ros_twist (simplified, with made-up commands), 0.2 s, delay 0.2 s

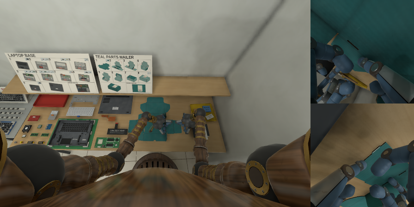R 479 -263 28, 0 28 -96, 1 96 28, 14, tips 0 0 179, 34 0 132, 0 34 132, -34 0 132. L 479 -110 16, -1 -64 -77, 1 77 -64, 13, tips 0 -1 178, 34 0 132, 0 -34 132, -34 0 132. Base. Head 0 60. Camera 102 -1 1109, 50 0 -87, 0 -100 0

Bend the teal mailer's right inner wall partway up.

right_twist: {linear: {x: -0.001, y: 0.011, z: -0.017}, angular: {x: 0.35, y: 0.01, z: 0.00}}
right_gripper: {position: 0.015}
right_thumb: {thumb_x: 0.000, thumb_y: 0.000, thumb_z: 0.000}
right_index: {index_x: 0.000, index_y: 0.000, index_z: 0.000}
right_middle: {middle_x: 0.000, middle_y: 0.000, middle_z: 0.000}
right_ring: {ring_x: 0.000, ring_y: 0.000, ring_z: 0.000}
left_twist: {linear: {x: -0.001, y: 0.002, z: -0.009}, angular: {x: 0.00, y: 0.00, z: 0.00}}
left_gripper: {position: 0.016}
left_thumb: {thumb_x: 0.000, thumb_y: 0.005, thumb_z: 0.004}
left_index: {index_x: 0.000, index_y: 0.000, index_z: 0.000}
left_middle: {middle_x: 0.000, middle_y: 0.000, middle_z: 0.000}
left_ring: {ring_x: 0.000, ring_y: 0.000, ring_z: 0.000}
cmd_vel: {linear: {x: 0.000, y: 0.000}, angular: {z: 0.00}}
head: {pan: 0.00, tilt: 0.00}
